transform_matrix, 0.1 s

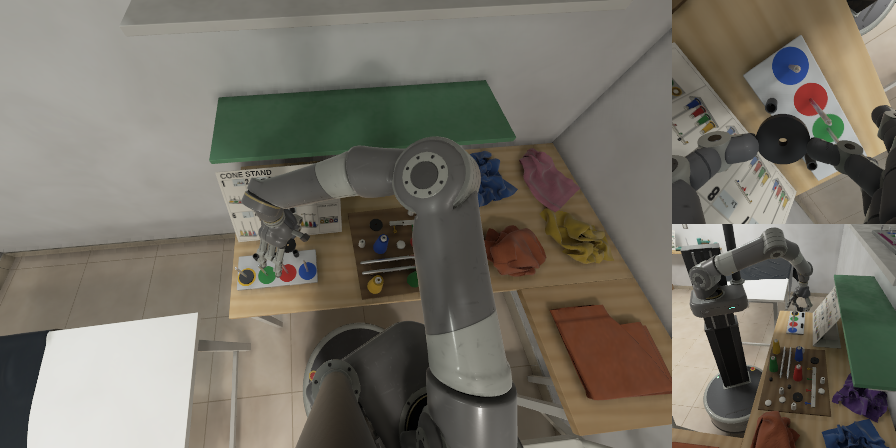R -4 562 177, 1 -5 -100, -87 -49 2, 44, tips 0 -36 159, 30 95 176, 0 31 161, -30 94 176. Base. Head 59 64. Camera -28 210 977, 23 37 -90, 86 -52 0
matrix: 0.485 -0.874 0.007 -0.004 -0.873 -0.485 -0.051 0.562 0.048 0.019 -0.999 0.177; gripper: 0.044; thumb: 0.000 -0.036 0.159; index: 0.030 0.095 0.176; middle: 0.000 0.031 0.161; ring: -0.030 0.094 0.176
base: 0.000 0.000 0.000
head: 1.028 1.118

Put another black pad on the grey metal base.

matrix: 0.493 -0.870 0.001 -0.068 -0.870 -0.493 -0.027 0.561 0.024 0.012 -1.000 0.171; gripper: 0.029; thumb: 0.000 -0.024 0.154; index: 0.030 0.094 0.177; middle: 0.000 0.011 0.151
head: 1.025 1.118
